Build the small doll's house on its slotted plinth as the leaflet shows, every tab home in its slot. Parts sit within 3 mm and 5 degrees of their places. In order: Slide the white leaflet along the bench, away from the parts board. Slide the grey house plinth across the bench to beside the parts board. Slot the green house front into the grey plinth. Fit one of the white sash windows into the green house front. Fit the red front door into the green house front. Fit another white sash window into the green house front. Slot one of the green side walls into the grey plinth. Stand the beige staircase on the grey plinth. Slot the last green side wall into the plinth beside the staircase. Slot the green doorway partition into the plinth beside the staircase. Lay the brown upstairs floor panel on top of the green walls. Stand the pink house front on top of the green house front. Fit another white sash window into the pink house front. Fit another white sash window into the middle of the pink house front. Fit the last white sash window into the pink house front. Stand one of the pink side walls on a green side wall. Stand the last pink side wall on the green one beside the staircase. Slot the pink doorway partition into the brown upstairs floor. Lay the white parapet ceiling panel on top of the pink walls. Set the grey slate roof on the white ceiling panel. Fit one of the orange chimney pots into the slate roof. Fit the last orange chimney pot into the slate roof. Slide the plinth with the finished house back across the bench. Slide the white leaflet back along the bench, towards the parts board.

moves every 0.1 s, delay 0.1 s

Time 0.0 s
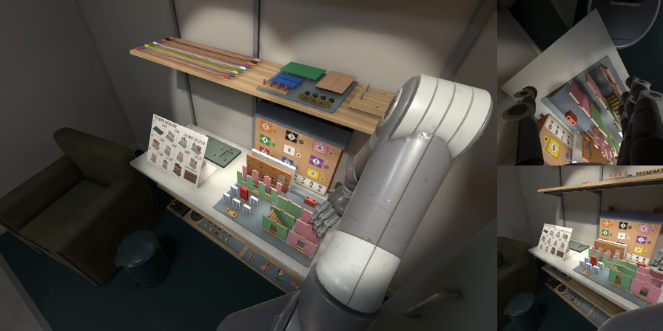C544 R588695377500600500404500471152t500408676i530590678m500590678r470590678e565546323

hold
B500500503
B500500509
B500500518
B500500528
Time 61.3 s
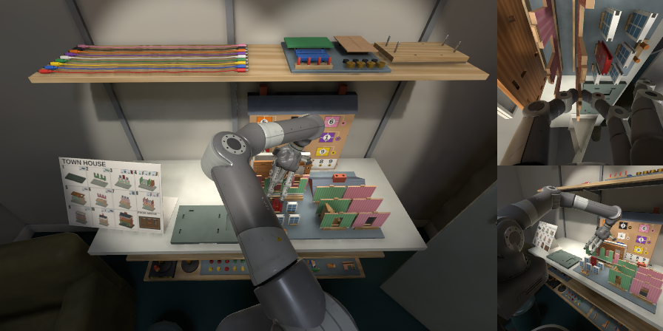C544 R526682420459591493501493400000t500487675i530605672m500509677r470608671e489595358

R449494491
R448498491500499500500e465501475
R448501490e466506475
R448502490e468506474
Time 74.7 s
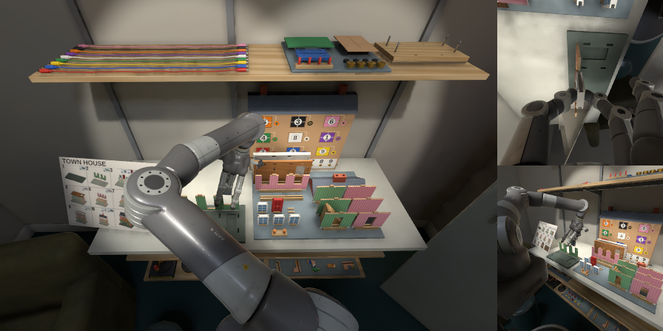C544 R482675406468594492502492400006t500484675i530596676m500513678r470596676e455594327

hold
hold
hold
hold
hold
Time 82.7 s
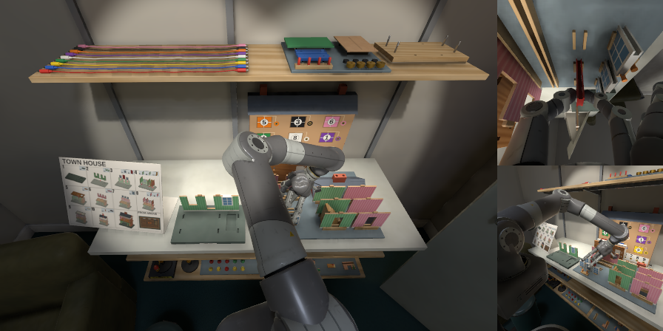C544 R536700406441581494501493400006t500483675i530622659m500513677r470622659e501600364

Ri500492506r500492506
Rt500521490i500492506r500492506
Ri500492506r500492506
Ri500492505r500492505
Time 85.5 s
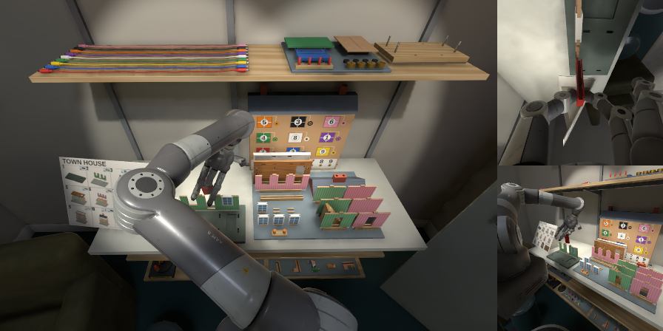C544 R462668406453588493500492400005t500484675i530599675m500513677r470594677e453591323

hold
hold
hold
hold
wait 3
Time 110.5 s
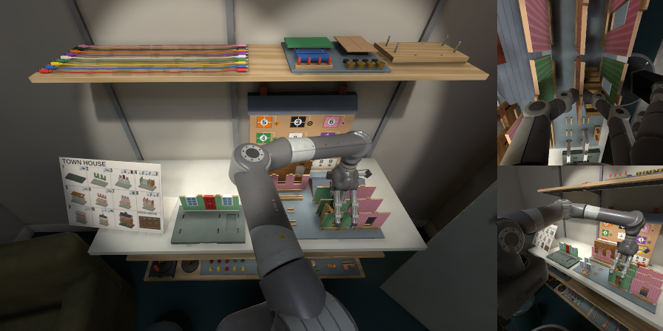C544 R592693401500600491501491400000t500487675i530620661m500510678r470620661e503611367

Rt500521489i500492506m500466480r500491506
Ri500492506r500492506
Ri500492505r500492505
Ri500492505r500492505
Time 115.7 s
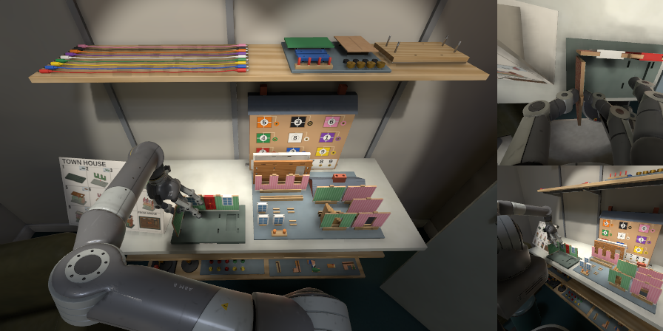C544 R432690388511599500599489501000t500488675i530594676m500510677r470595676e437605291

R500506503
R500504500
hold
hold
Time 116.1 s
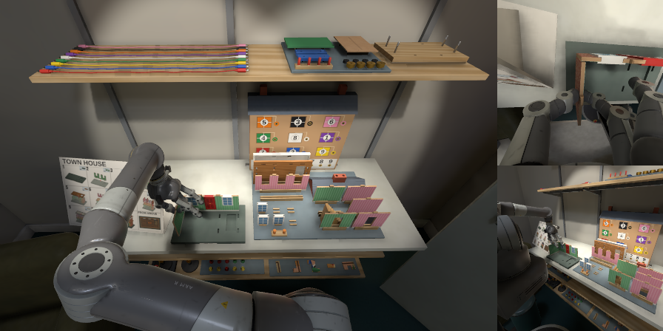C544 R431692389512599500599488501000t500488675i530594676m500510677r470595676e436607292

R500504500
R500506500
R500505500
hold
hold
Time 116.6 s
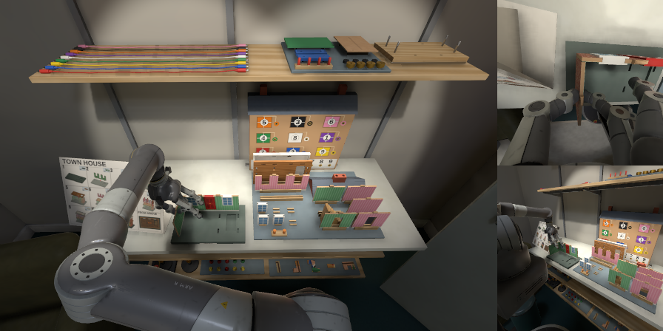C544 R431694389512599501599488501000t500488675i530594676m500510677r470595676e436608292

Rt500516493m500474486
R500501500t500505498m500491496
Rt500499500m500501500
R501500500t500498500m500502500
R501495500t500497500m500502500
R501490500t500496500m500503500
R500484500t500493500i500513493m500506500r500515492
R501481500500499500500t500495500i500516492m500505500r500517491
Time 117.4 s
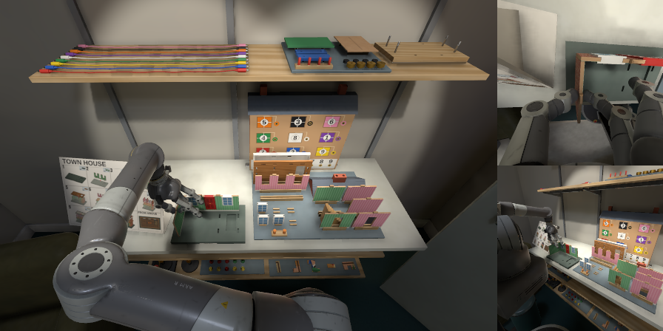C544 R432691389512599501599488501006t500484675i530594676m500514678r470595676e437606292

R506482500499492500500t500489500i500522487m500511500r500518489
R511483500499485500500r500514490e504482498
R514483500499483500500i500512492r500512491e504482496
R517484500499482500500t500496500i500508494r500510492
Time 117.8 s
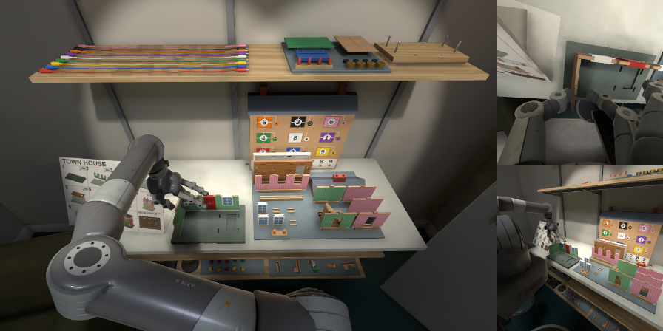C544 R434683389511599501599489513025t500475675i530615664m500523678r470614665e438599291

R519487501499482500500i500506495
R522490501500482500500
R524492501500483500500i500505496r500502498
R525493500499483500500
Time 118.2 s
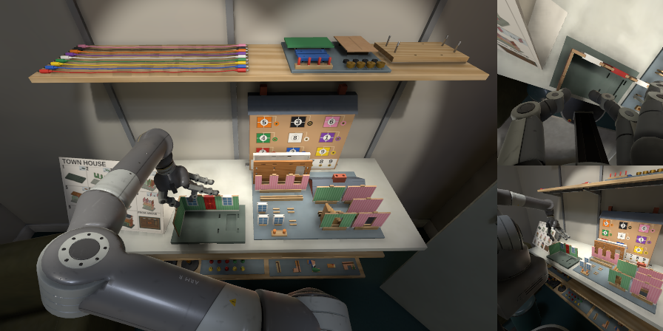C544 R443678389510599504591489540031t500471675i530621661m500526678r470623659e441589290

R527495501499482500500i500504497
R528496501500482500500i500501499e509482503
R529497500500483500500e509484502
R529497500499483499500
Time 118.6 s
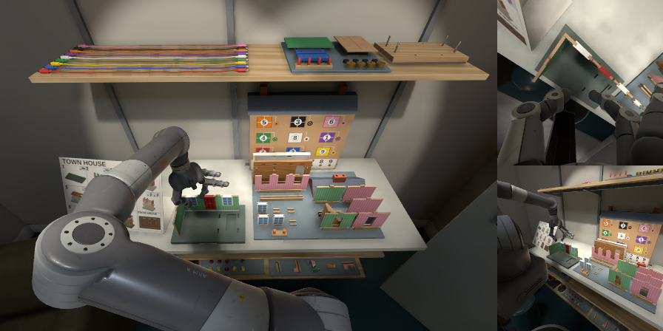C544 R456675390508600506574490566032t500471675i530625657m500526678r470623659e446578291

R530498501499482499500
R531499501500482500500i500502498
R532499501500483500500
R531499500499483499500
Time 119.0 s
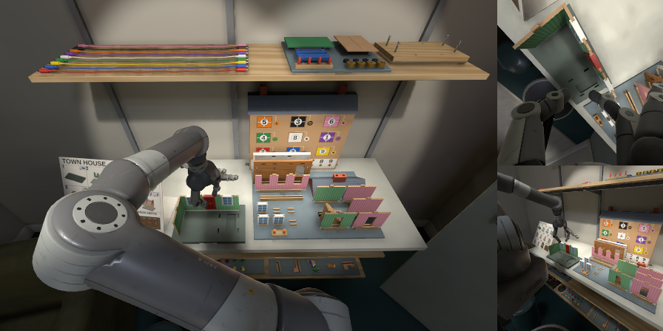C544 R470674390506600507553491584032t500471675i530623659m500526678r470623659e453568295

R532500501499483499500i500503497e515483511
R532501501500482500500e516483511
R532500501500482500500
R533500501499483499500
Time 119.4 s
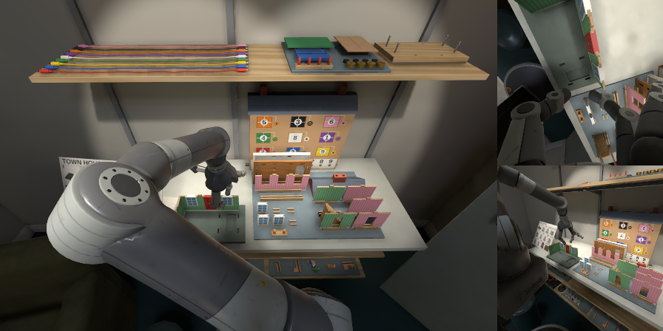C544 R484675390505600508527491596032t500471675i530623659m500526678r470623659e461560300

R533501501499483499500
R533501501500482500500
R533500500500482500500
R533500500499483499500
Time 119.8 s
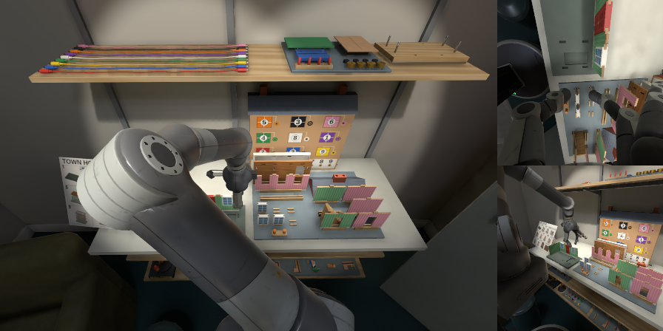C544 R497675390503600508503492600032t500471675i530623659m500526678r470623659e469554305

R532501501499483499500e522490514
R533502501500482500500e523490514
R534501501500482500500
R533501501499483500500
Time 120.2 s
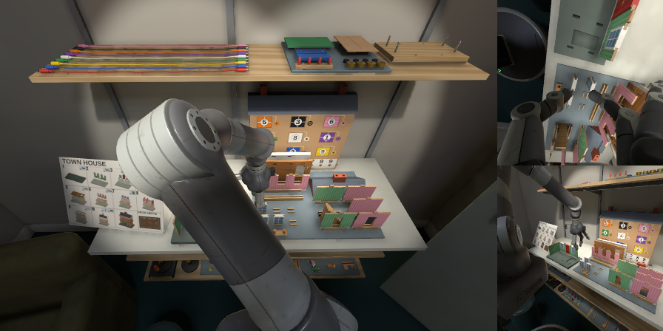C544 R513676391501600508472493596032t500471675i530622659m500526678r470623659e483547313

R533502501499483500500
R533502501500482499500
R533501501500482499500
R533502500499483500500
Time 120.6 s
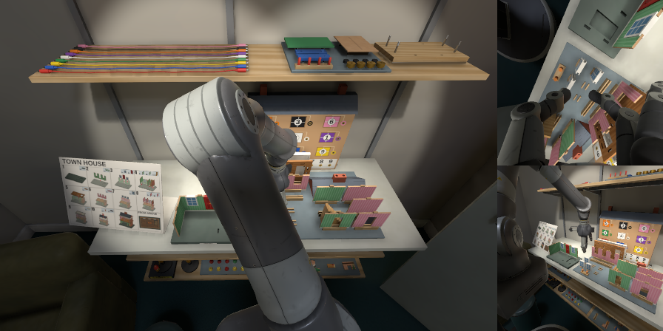C544 R526676391499600507450494586032t500471675i530622659m500526678r470623659e493544318

R533502501499483500500e522499514
R534502501500482500500e521500513
R533503501500482500500
R533503501499483500500
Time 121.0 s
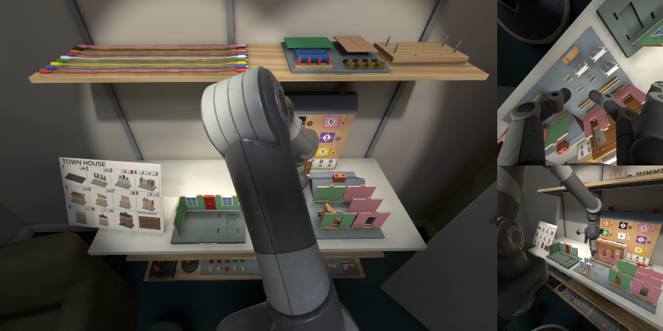C544 R543678391497600506425494566032t500471675i530622659m500526678r470623659e506544326

R533504501499483500500
R532505501500482500500
R532505501500482499500
R533506501500482499500
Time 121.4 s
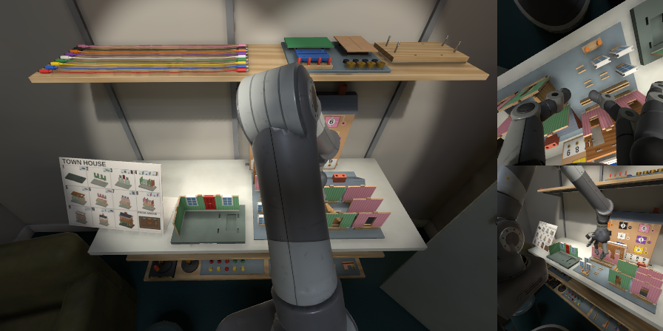C544 R556679392496600504411495546032t500471675i530622659m500526678r470623659e514544330

R533507501500483500500e522507513
R533508501499483500500e521509514
R532509501500482500500e523509513
R531510501500483500500
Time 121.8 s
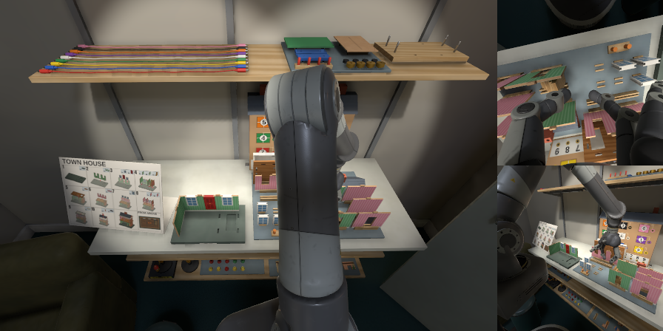C544 R572683392495600501401495516032t500471675i530622659m500526678r470623659e527548337

R528509500500485500500
R522508501500488500500
R512505500500494500500
R503501500
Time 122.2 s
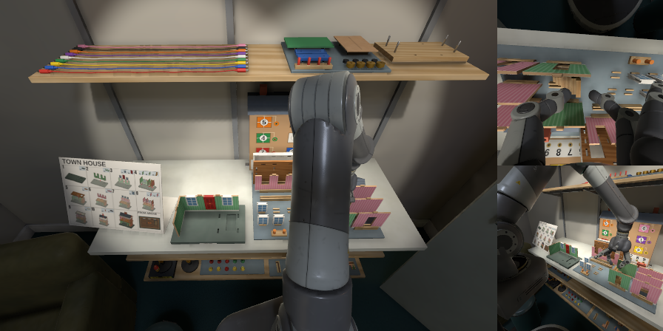C544 R583687392495600500400495496032t500471675i530622659m500526678r470623659e534551340

hold
hold
hold
hold
hold
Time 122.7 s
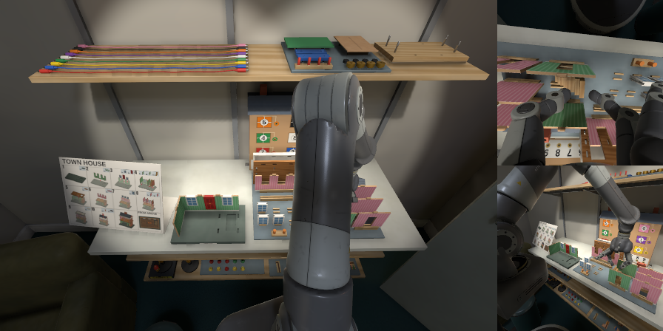C544 R584687392495600500400495495032t500471675i530622659m500526678r470623659e535552341

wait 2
R500508499e505502502
R499516499e510505504
R500518500e509507506
R500516500
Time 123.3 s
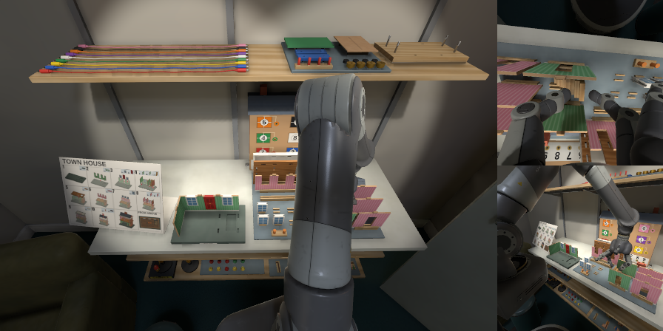C544 R584690392495600500400495495032t500471675i530622659m500526678r470623659e537553342

R499509500
hold
hold
Rt500503500i500502498m500496500r500502498
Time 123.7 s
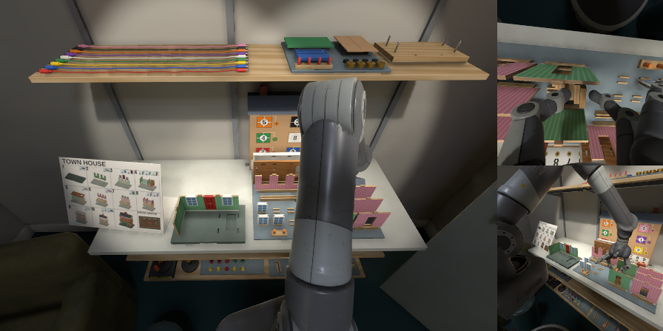C544 R583695392495600500400495495032t500471675i530622659m500526678r470623659e539555343

hold
Rt500503500m500496500
Rt500503500m500496500
Rt500503500m500496500
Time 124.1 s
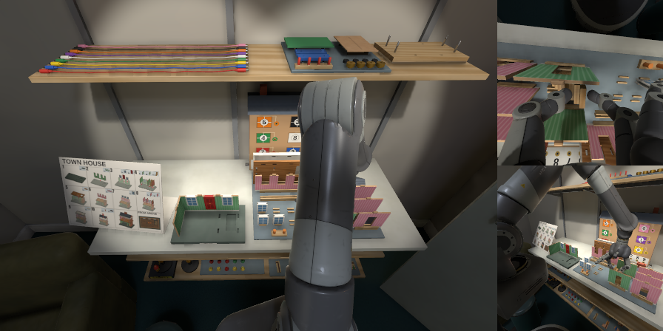C544 R583695392495600500400495495025t500474675i530621660m500522678r470622659e539555343

Rt500503500m500496500
Rt500503501m500496500
Rt500503501m500496500
Rt500504500m500500501
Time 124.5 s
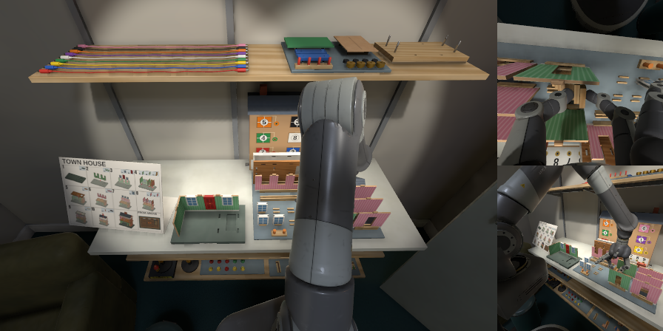C544 R583694392495600500400495495018t500477676i530621660m500518679r470622659e539555343

Rt500502500
Rt500508497i500502498m500486495r500501499
Rt500516494i500498501m500472487r500497502
Rt500522490i500494505m500463480r500494505
Ri500493506m500465481r500492506
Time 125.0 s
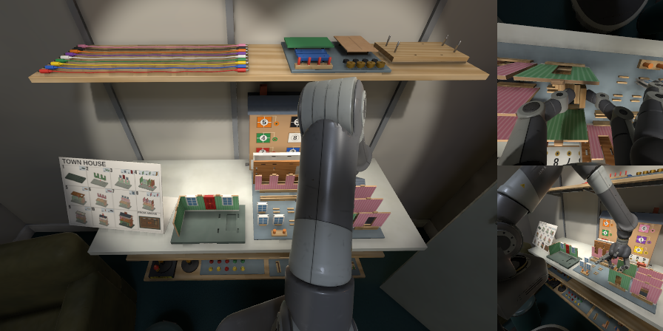C544 R583695392495600500400495495014t500479675i530618663m500517678r470618663e538554343

Rt500523490i500494504m500465481r500494504
Ri500495504r500496503
Ri500495503r500499501
R500498500i500494504
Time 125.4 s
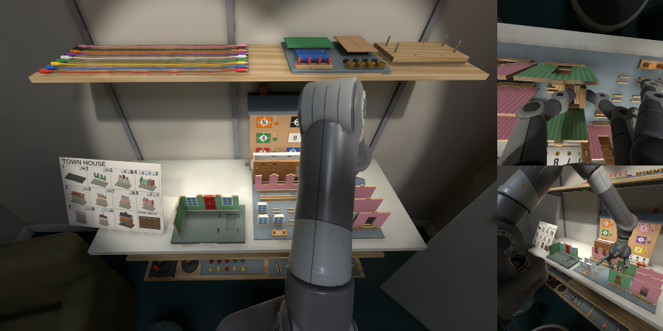C544 R583695392495600500400495495013t500480675i530610669m500516678r470607671e538555343

R500490500
R500479500i500495503
R500467500
R501459500
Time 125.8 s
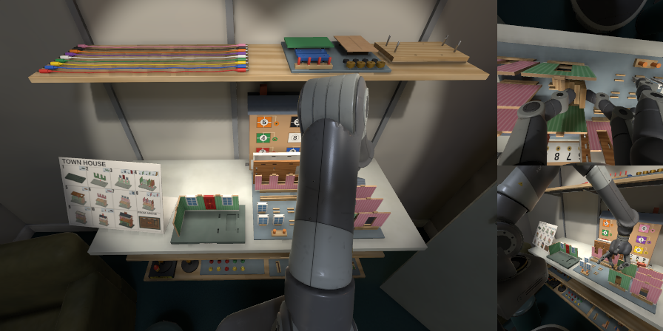C544 R583688392495600500400495495013t500480675i530604672m500516678r470608670e538552341

R500455500
R500454500i500498501r500499500
R500458500e493486482
R498466501
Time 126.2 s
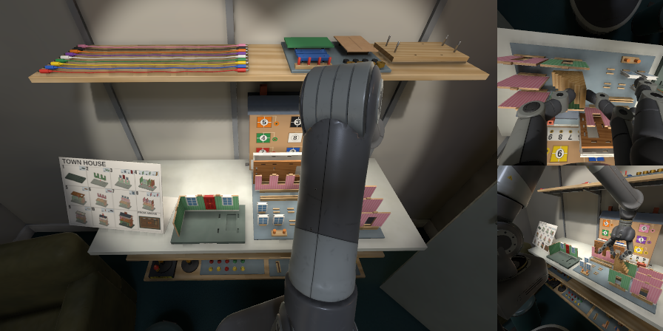C544 R584668392495600501400495495013t500480675i530602673m500516678r470607671e535543331

R489492503t500522491i500498501r500495503
R480518505500501500500r500493504
R473533504
R469535501500501500500
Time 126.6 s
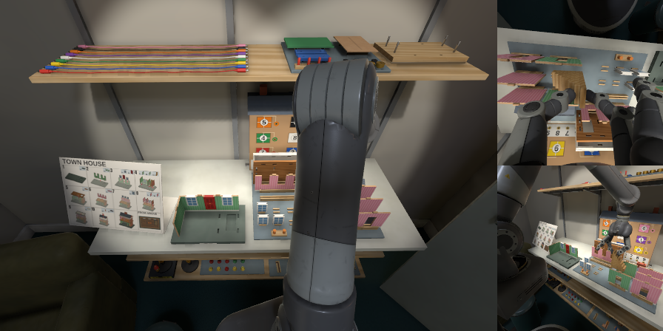C544 R577669393495600500400495496013t500480675i530600674m500516678r470602673e532542328

R467534498500501500500i500499500m500464481r500497501
R468534498500501500500
R473531498500501500500e487511512
R481527498500501500500i500497501r500497501
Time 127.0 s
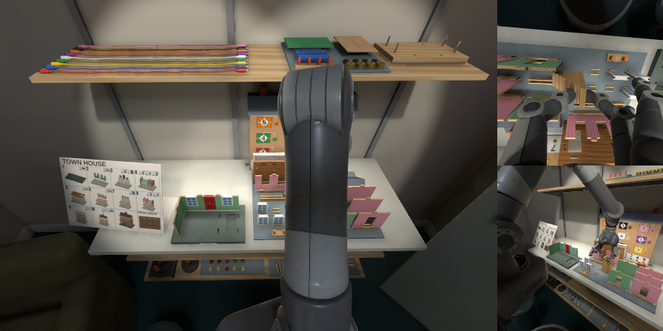C544 R563684393495600500400495498013t500480675i530599675m500516678r470598675e528546334

R490520499
R497514499i500496501r500497501
R500511499
R501510500
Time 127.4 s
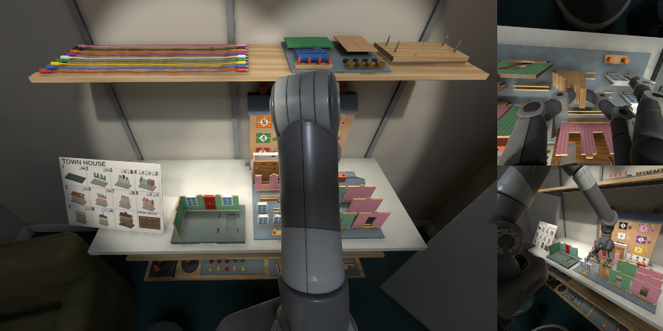C544 R559693392495600500400495499013t500480675i530595676m500516678r470595676e525549338

R501506500
R500502500
hold
hold
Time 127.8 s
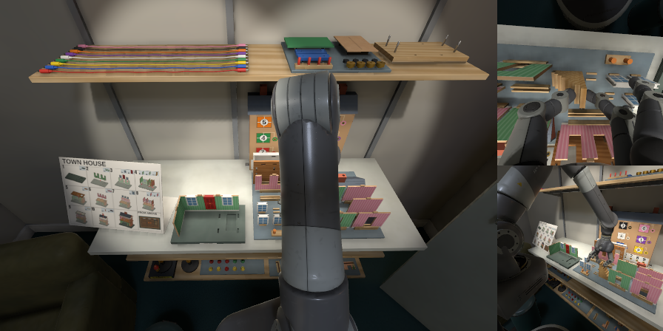C544 R560695393495600500400495498013t500480675i530594676m500517678r470595676e526551340

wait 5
Rt500512496m500479491
Rt500501500m500498500
Rt500499500m500501500
Rt500497500m500502500
Rt500496500m500503500
Rt500492500i500507497m500508499r500507497
Rt500490500i500518490m500508499r500516491
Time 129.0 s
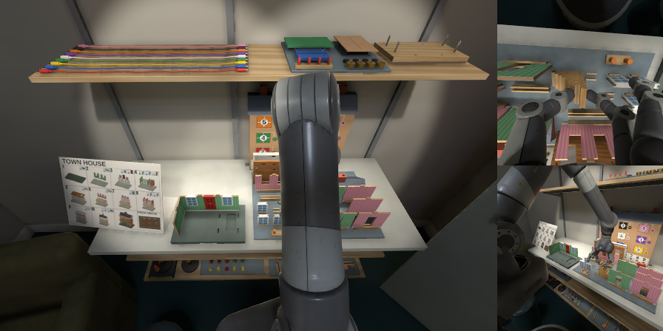C544 R560695393495600500400495498020t500477675i530594676m500520679r470595676e526551340

Rt500490501i500518490m500506500r500517491
Rt500492501i500516490m500502500r500516490
Rt500499500i500512492r500514490
Rt500503500i500510493r500512491
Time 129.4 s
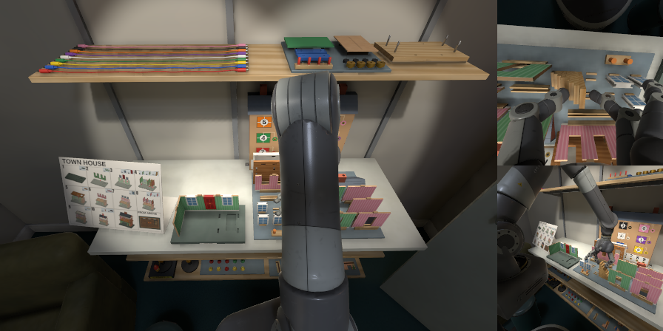C544 R559695392495600500400495498036t500467676i530616664m500527678r470616664e526551340

Ri500508494
R500497500r500504496
R500493500i500502498r500502498
R500488500
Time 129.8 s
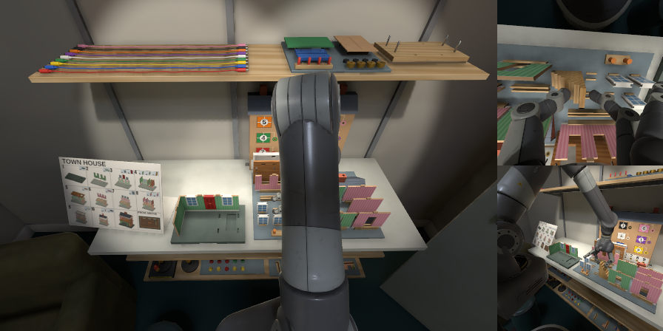C544 R559694392495600500400495498033t500471676i530624658m500527678r470623658e526551339

R500484500
R500485500500504500500t500492500i500503497m500508500
R501492500500511500500t500491500m500509500
R501497500500515500500
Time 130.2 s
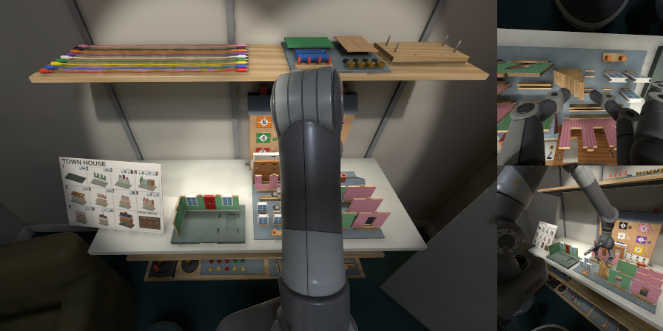C544 R560688393495600501400495503039t500468676i530622659m500530678r470625657e525547336

R500498500500517500500t500496500
R500497500500517500500e489501501
R500497500499517500500
R501498500499517499500
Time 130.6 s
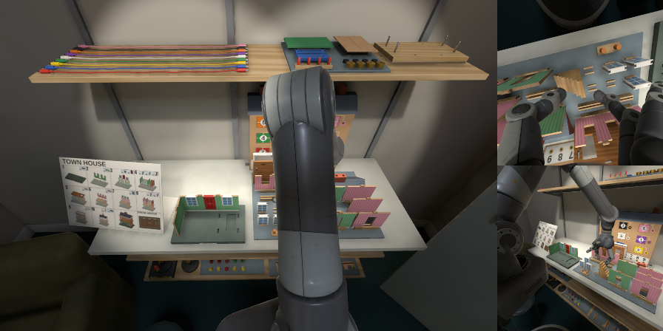C544 R560687393495600502405495529050t500462676i530622659m500535678r470625657e522548336

R501499500500517499500
R501498500500517500500
R501498500500517500500
R501499500500516500500
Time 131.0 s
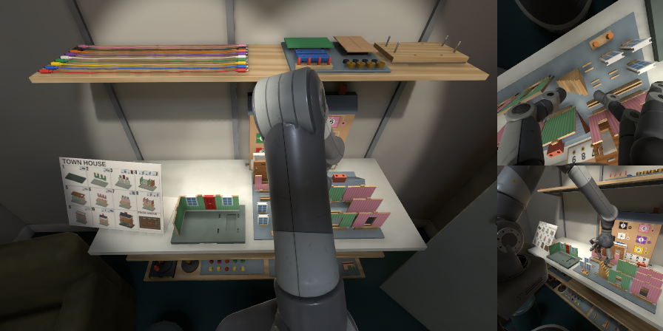C544 R560686393496600502416495554050t500462676i530622659m500536678r470625657e519548336

R500499499500516500500
R501499500500517500500
R501499500500517500500
R501500500499517500500
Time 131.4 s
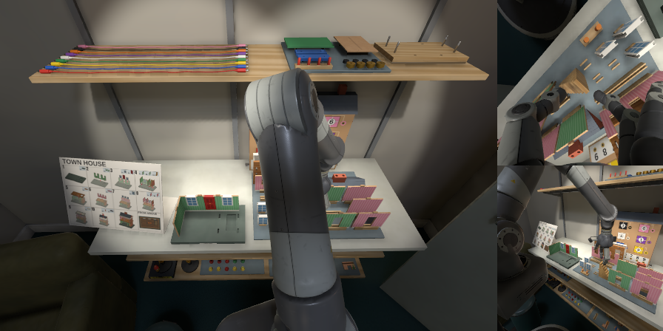C544 R561686393497600503433495574050t500462676i530622659m500536678r470625657e516549336

R500501500499517500500e488506503
R501501500500516500500
R501501500500516500500
R501502500500517500500
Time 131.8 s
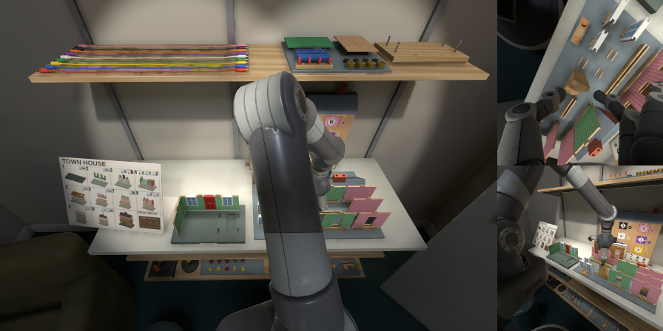C544 R561686393498600503458496591050t500462676i530622659m500536678r470625657e511551337

R501502500500517499500
R500502500500517499500
R501501500500517500500e489507504
R501501500500516500500
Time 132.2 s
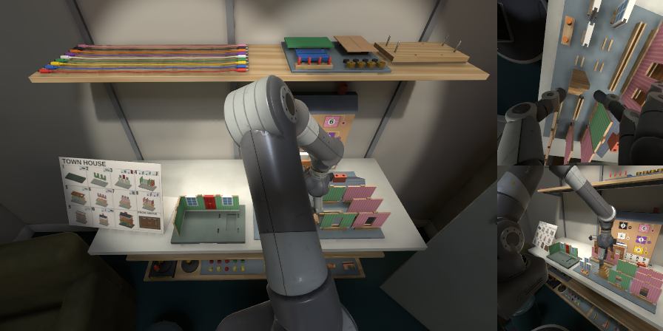C544 R561687393499600504480496598050t500462676i530622659m500536678r470625657e508553338

R501501500500513500500
R500501500500509500500
hold
R500500500500501500500
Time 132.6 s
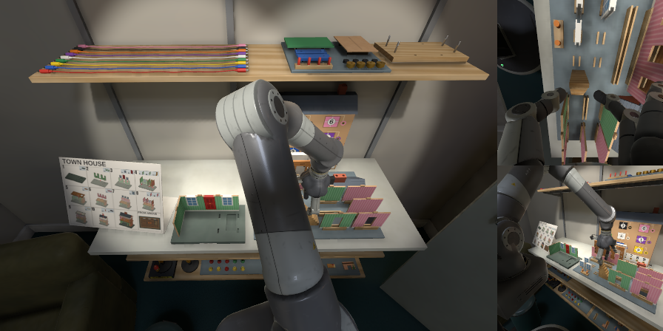C544 R561687393500600504498496600050t500462676i530622659m500536678r470625657e504555340

hold
hold
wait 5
R500509500
R501518499
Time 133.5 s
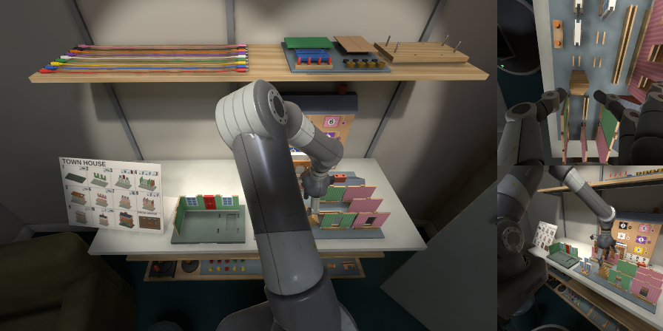C544 R562687393500600504499496600050t500462676i530622659m500536678r470625657e504556340

R501521499
R501520499
R501518500
R500515500
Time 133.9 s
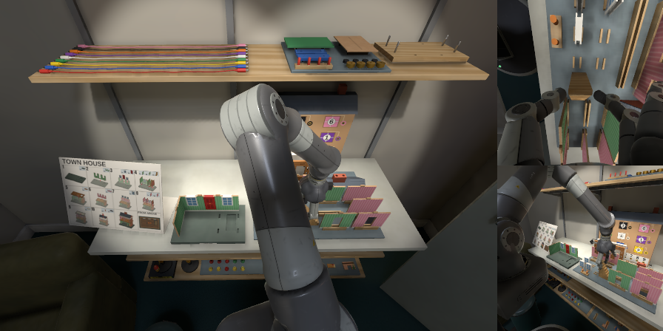C544 R562696392500600503499497600050t500462676i530622659m500536678r470625657e506560344

R500508500
hold
hold
Rt500504500i500502498m500496500
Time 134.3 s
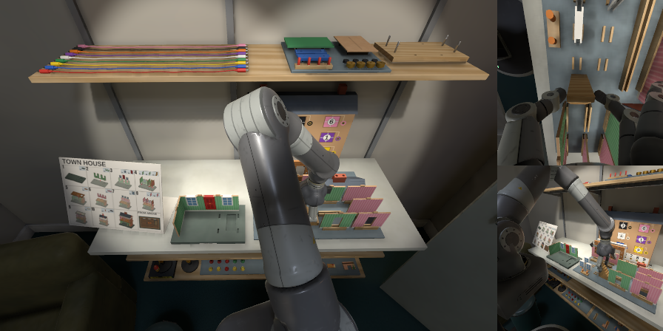C544 R562700392500600504499496600050t500462676i530622659m500536678r470625657e506562346

Rt500505500m500495500
Rm500495500
Rt500505500i500503497m500495500
Rt500505500m500495500
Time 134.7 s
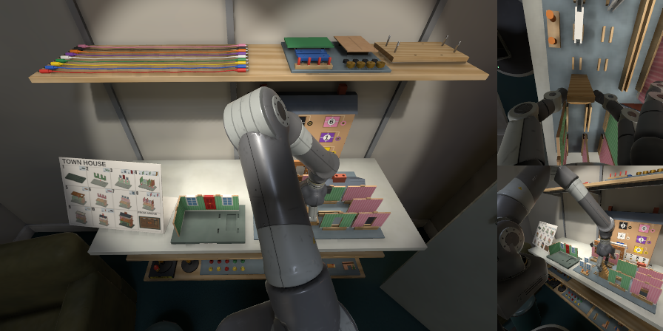C544 R562700392500600504499496600041t500467676i530621660m500531678r470625657e506562346

Rt500505500m500495500
Rt500503499i500503497m500494498r500499501
Rt500512496i500500499m500481493r500494505
Rt500520493i500497503m500468487r500493506
Rt500523491i500494505m500465485r500493506
